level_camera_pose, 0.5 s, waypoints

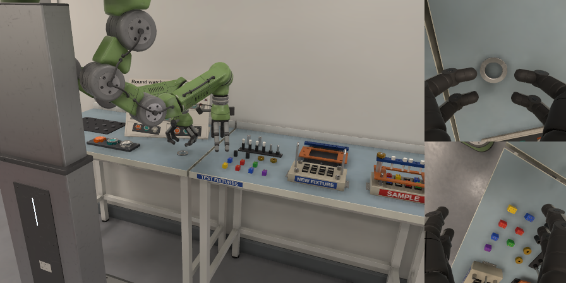R 34 477 1260, 0 100 0, -9 0 100, 126, tips 18 -74 147, 18 74 147, -18 74 147, -18 -74 147. L -128 567 1451, -2 100 0, -92 -1 38, 46, tips 18 31 131, 18 -31 131, -18 -31 131, -18 31 131. Base. Camera 612, 0 36 93, 100 -1 0
R508619565500600500491500600126t500500500i500500500m500500500r500500500 L468642613498600500408499538046t500500500i500500500m500500500r500500500 B500500500

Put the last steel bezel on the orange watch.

L469646612500600500408500538046
